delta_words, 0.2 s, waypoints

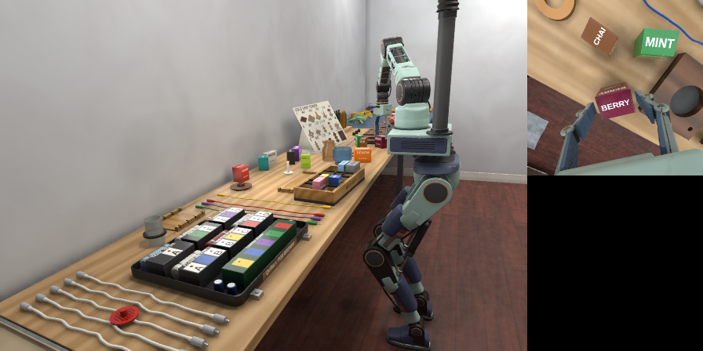R 670 401 2075, 1 100 0, -32 0 95, 87. Base. Camera 1235, -2 28 96, 100 7 0

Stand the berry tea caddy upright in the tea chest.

R down 3 away 1 tipaway 0 close 24 B500500500
